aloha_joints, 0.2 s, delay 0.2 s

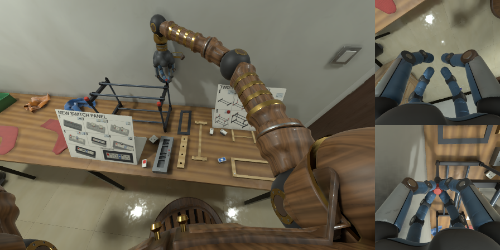R joints 13 93 -81 55 87 -99 -74, 860 -48 1077, 0 0 -100, -45 89 0, 16, tips 0 -17 178, 18 0 178, 0 19 178, -18 0 178. L joints 38 101 86 51 -96 -100 1, 455 950 1149, 0 0 -100, 0 -100 0, 30, tips 0 25 179, 25 0 179, 0 -25 179, -25 0 179. Torso joints 294. Base. Head -13 51. Camera 111 -13 1532, 60 -14 -78, -23 -97 0
[0.657, 1.765, 1.504, 0.884, -1.677, -1.742, 0.014, 0.15, 0.000, 0.025, 0.179, 0.025, 0.000, 0.179, 0.000, -0.025, 0.179, -0.025, 0.000, 0.179, 0.219, 1.625, -1.421, 0.963, 1.526, -1.719, -1.295, 0.08, 0.000, -0.017, 0.178, 0.018, 0.000, 0.178, 0.000, 0.019, 0.178, -0.018, 0.000, 0.178, 0.294, 0.000, 0.000, 0.000, -0.227, 0.898]

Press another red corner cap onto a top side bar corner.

[0.657, 1.765, 1.504, 0.881, -1.678, -1.743, 0.017, 0.15, 0.000, 0.025, 0.178, 0.025, 0.000, 0.179, 0.000, -0.025, 0.179, -0.025, 0.000, 0.179, 0.214, 1.608, -1.422, 0.944, 1.523, -1.718, -1.305, 0.01, 0.000, -0.003, 0.170, -0.002, -0.001, 0.166, 0.000, -0.002, 0.166, 0.003, 0.000, 0.166, 0.294, 0.000, 0.000, 0.000, -0.229, 0.898]
